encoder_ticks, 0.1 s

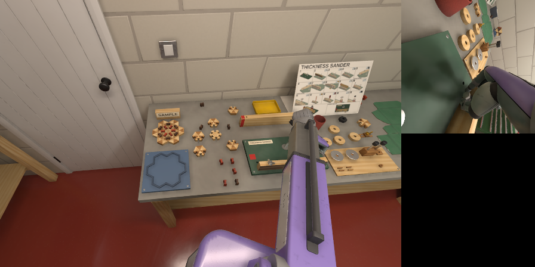R joints 4 79 166 -42 -88 56, 640 -164 45, -50 -14 -86, 40 -91 -9, 0, tips 15 32 121, 16 65 123, 7 31 72, -8 28 65, -17 31 57. Torso joints 699. Base. Camera 26 196 831, 57 20 -80, 33 -94 0
2091,2945,166,1572,1046,2680,0,15,32,121,16,65,123,7,31,72,-8,28,65,-17,31,57,699,0,0,2048

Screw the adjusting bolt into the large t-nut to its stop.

2168,2975,217,1796,937,2468,9,15,26,122,15,71,124,7,33,79,-8,28,69,-17,31,63,699,0,0,2048
